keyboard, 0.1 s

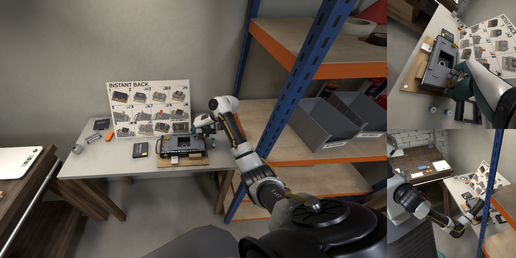R 37 599 530, 1 100 1, -98 1 20, 27, tips 15 26 124, 23 68 126, 6 67 125, -10 40 66, -21 39 59. Base. Head -26 46. Camera 1537, 0 72 69, 100 0 0

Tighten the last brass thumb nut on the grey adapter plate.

> q10
